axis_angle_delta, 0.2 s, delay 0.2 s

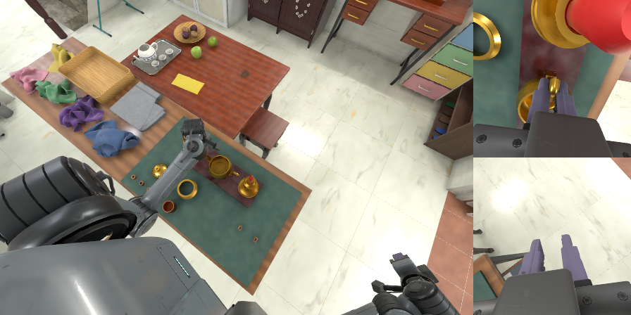R 509 -403 316, 54 -17 -82, -29 -96 0, 26. L 325 392 192, 0 0 -100, 98 18 0, 12. Base. Camera 199 40 978, 25 26 -93, 72 -70 0

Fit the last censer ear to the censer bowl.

right position: 0.0 0.0 0.0
left position: 0.1 -0.1 -0.5; rotation: -0.52 -0.84 0.17 0.1; gripper: 0.0
base: 0.0 0.0 0.0
